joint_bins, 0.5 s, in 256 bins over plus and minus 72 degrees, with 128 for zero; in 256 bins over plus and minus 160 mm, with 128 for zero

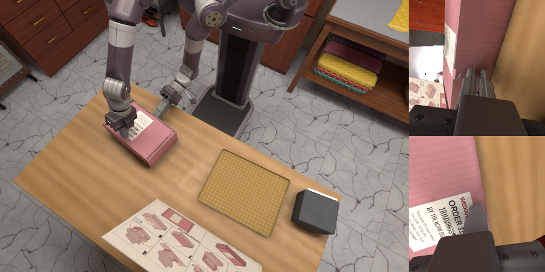R joints -8 73 3 62 -10 25 -65, 637 -123 889, 28 -3 -96, 95 -14 28, 0. L joints -48 63 63 44 43 -61 -96, 487 -85 843, 92 -13 -38, -37 4 -93, 9. Torso joints 815. Base. Camera 797 308 1656, -36 -20 -91, -51 86 1

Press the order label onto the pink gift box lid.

127 118 133 142 130 126 128 0 128 129 127 127 128 128 127 25 128 128 128 128
